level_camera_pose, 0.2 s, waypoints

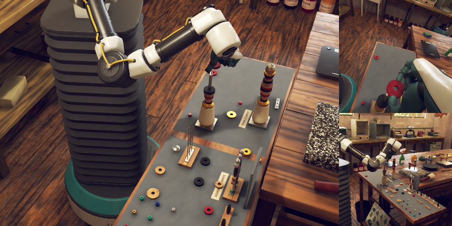R 149 779 1070, -26 95 19, 60 0 80, 20, tips 17 22 107, 17 70 108, 6 44 67, -10 41 60, -21 40 54. Base. Camera 1895, 1 67 74, 100 -1 0
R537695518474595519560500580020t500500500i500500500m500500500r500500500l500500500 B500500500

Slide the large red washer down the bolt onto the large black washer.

R535696518474595520560500580005t499502499i500495499l500501499
